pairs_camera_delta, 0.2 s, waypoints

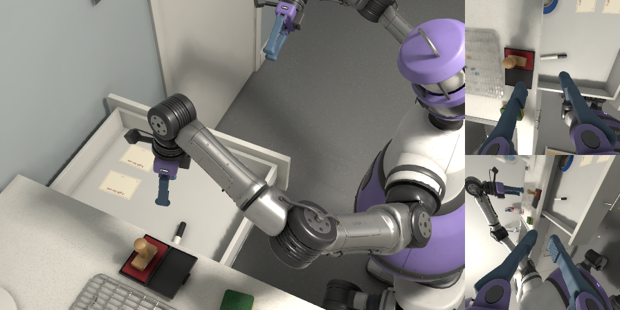R 99 -264 1304, -40 90 -16, 22 26 94, 20. L -143 68 1097, -15 67 73, 11 -72 68, 58. Camera 1212, -2 -62 -79

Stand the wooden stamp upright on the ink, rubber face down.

done
